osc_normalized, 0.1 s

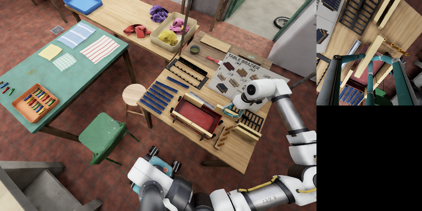R 589 -184 191, 1 0 -100, -100 2 -1, 12, tips 0 -19 198, 5 8 196, -5 8 196. Base. Camera 105 23 971, 34 22 -91, 53 -85 -1

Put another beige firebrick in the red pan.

[0.028, 0.078, -0.081, 0.000, 0.000, 0.000, 1.00, 0.000, 0.000, 0.000, 0.000, 0.000, 0.000, 0.000, 0.000, 0.000, 0.000, 0.000, 0.000]
